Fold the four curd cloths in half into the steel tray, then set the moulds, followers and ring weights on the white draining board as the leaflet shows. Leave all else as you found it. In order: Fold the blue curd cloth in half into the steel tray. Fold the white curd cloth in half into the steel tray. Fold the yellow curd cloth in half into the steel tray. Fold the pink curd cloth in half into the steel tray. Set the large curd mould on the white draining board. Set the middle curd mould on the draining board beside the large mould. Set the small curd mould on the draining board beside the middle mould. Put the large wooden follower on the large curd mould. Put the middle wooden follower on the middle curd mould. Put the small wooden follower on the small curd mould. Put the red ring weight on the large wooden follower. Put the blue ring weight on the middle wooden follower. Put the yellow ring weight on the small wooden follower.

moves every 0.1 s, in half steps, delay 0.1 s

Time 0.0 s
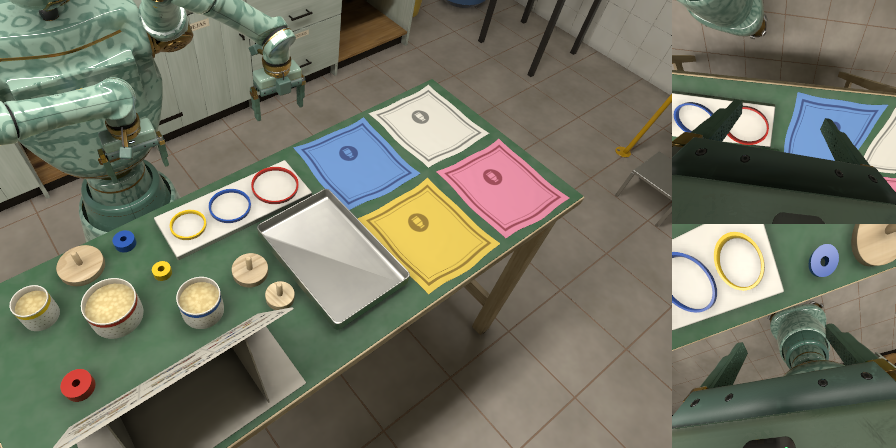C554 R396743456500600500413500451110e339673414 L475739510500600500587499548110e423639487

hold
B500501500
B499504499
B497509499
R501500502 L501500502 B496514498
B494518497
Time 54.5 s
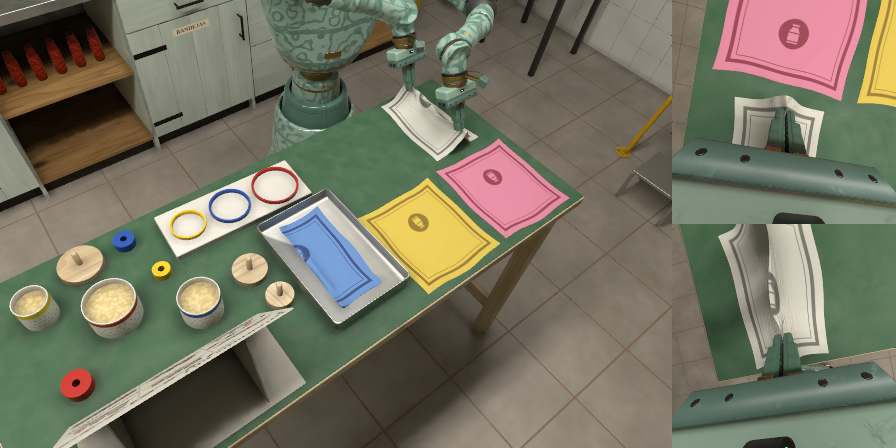C554 R570758563525591466419500441002e497677555 L601760522525591466419500441002e618717606

R499454498 L497454497
R499456498502502499500 L497456497
R499458496 L496460495
R499464496 L496464495
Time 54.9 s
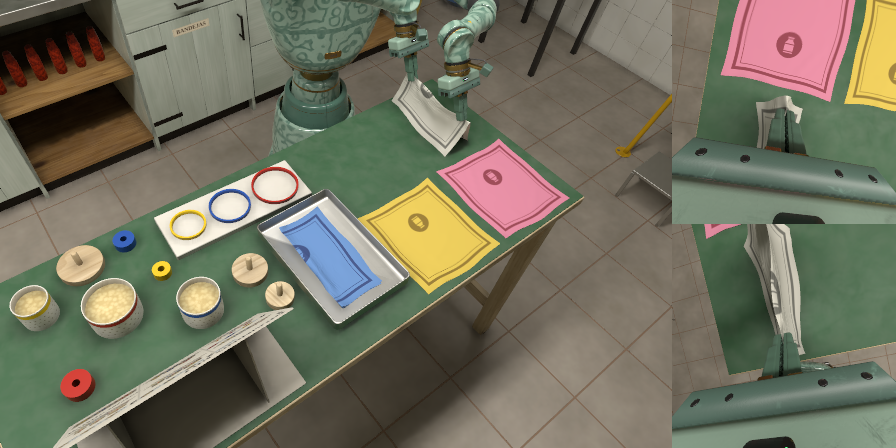C554 R569748563525591466419500442002e494671555 L600750521525591466419500441002e618711604

R499470498 L497468497
R499476498 L499474498
R499480498 L499480498
R499488498 L498488499
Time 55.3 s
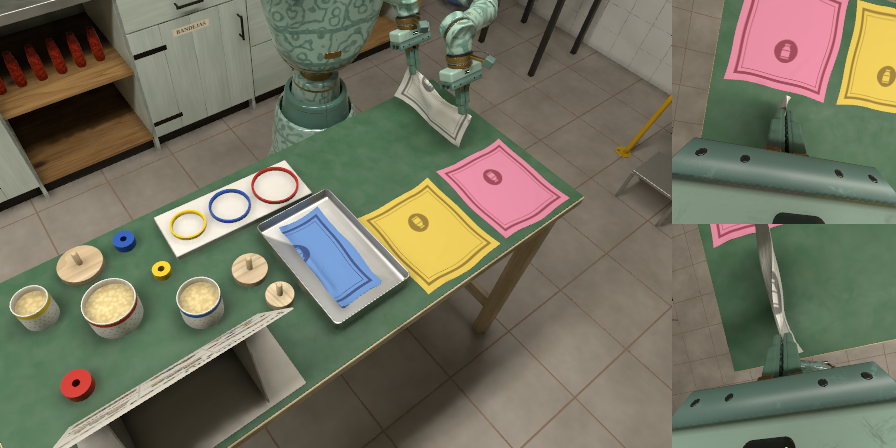C554 R569743562525591466419500442002e493668555 L600745520525591466419500441002e618709603

hold
hold
hold
hold
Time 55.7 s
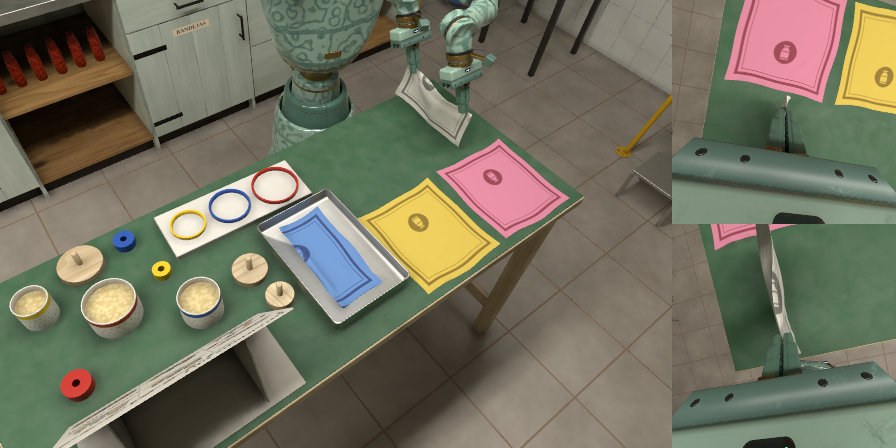C554 R569742562524591466419500442002e493667555 L600744520525591466419500441002e617708602

hold
B501499500
B502498500
B503495500
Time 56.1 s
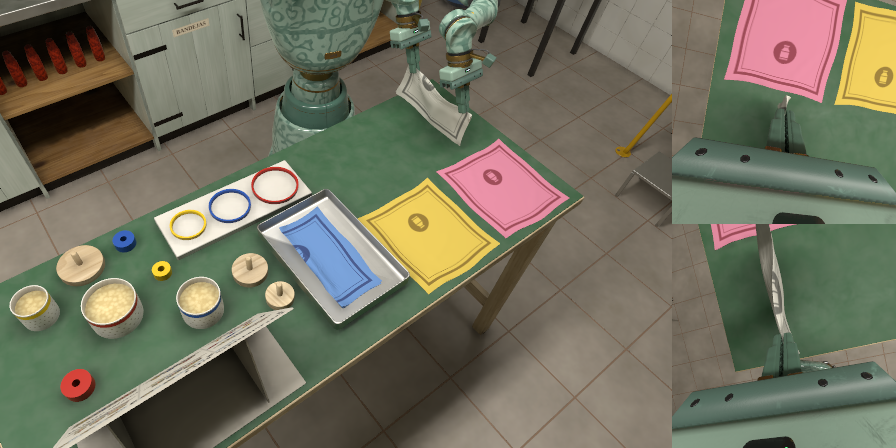C554 R569742562524591466419500442002e493667555 L600744520525591466419500441002e617708602

B505493500
B507491500
B509489500
B511486501
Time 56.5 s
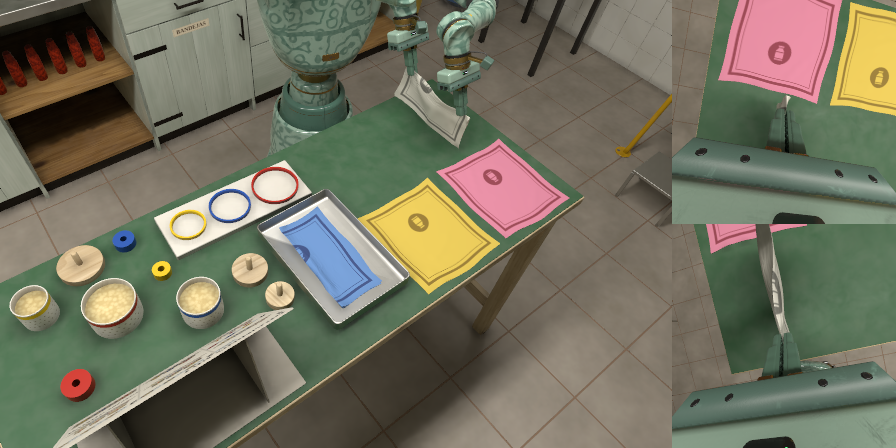C554 R567742559524591466419500442002e491667553 L598744517525591466419500441002e616708600

B513484501
B514482500
B516480500
B517478501
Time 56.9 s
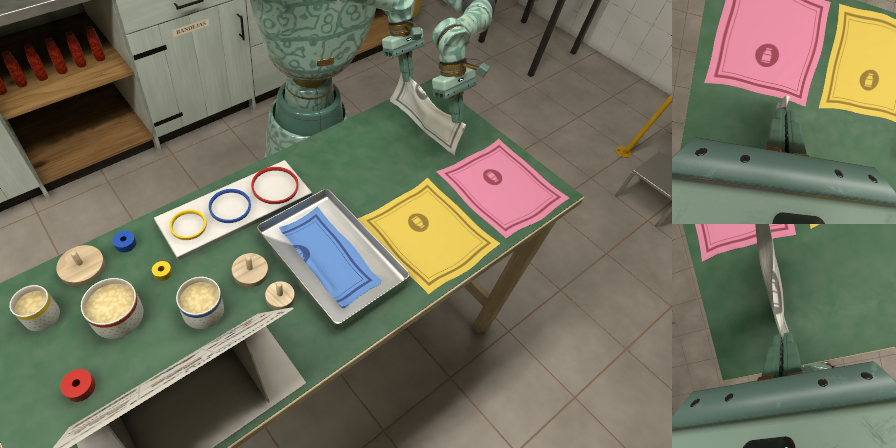C554 R563742551524591466419500442002e487667545 L593744509525591466419500441002e612708593

B518476501
B519475500
B521474500
B522473501
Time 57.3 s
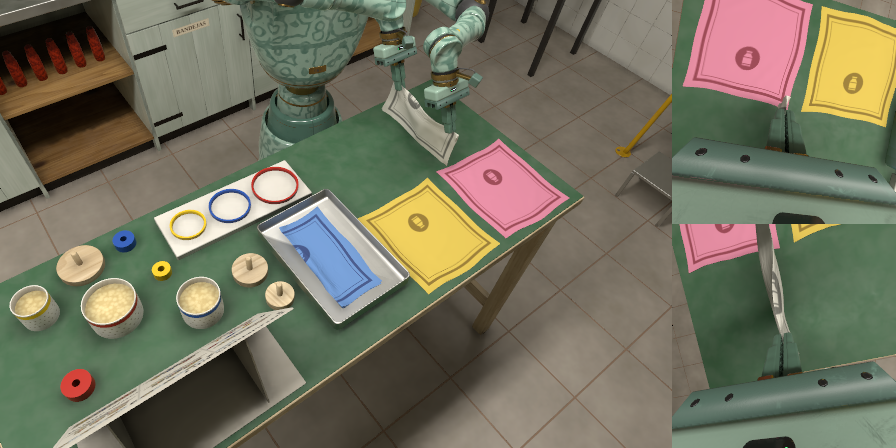C554 R556742539525591466419500442002e479667532 L586744497525591466419500441002e603708579

B523471501
B523470501
B524469500
B525468500
